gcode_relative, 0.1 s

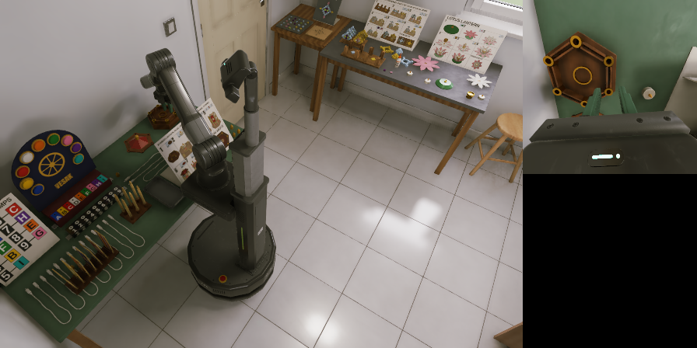R 601 -263 123, -1 0 -100, -99 -16 1, 32. Base. Camera -686 750 1469, 33 -53 -78, -84 -54 1

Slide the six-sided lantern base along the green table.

G91 G1 X0.6 Y-1.9 Z-11.7 A0.3 B-0.4 C-1.6 S32.2
